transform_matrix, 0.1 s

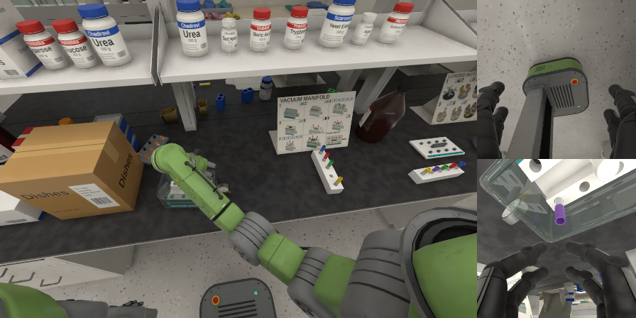R 564 56 1076, 45 -33 -83, 61 80 1, 22, tips 18 -19 147, 18 19 146, -18 19 146, -18 -19 147. L 98 437 693, -7 -28 -96, 97 -26 0, 126, tips 18 74 147, 18 -74 147, -18 -74 147, -18 74 147. Base. Head -8 51. Camera 108 -7 1684, 62 -9 -78, -14 -99 0
right matrix: -0.655 0.606 0.451 0.564 0.505 0.795 -0.335 0.056 -0.561 0.008 -0.827 1.076; gripper: 0.022; thumb: 0.018 -0.019 0.147; index: 0.018 0.019 0.146; middle: -0.018 0.019 0.146; ring: -0.018 -0.019 0.147
left matrix: 0.247 0.966 -0.074 0.098 0.923 -0.258 -0.285 0.437 -0.294 0.002 -0.956 0.693; gripper: 0.126; thumb: 0.018 0.074 0.147; index: 0.018 -0.074 0.147; middle: -0.018 -0.074 0.147; ring: -0.018 0.074 0.147
base: 0.000 0.000 0.000
head: -0.141 0.898

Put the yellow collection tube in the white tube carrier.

right matrix: -0.682 0.592 0.429 0.558 0.505 0.806 -0.310 0.009 -0.529 0.005 -0.849 1.090; gripper: 0.028; thumb: 0.018 -0.022 0.147; index: 0.018 0.022 0.146; middle: -0.018 0.022 0.146; ring: -0.018 -0.022 0.146
left matrix: 0.248 0.966 -0.073 0.098 0.923 -0.258 -0.284 0.436 -0.293 0.003 -0.956 0.694
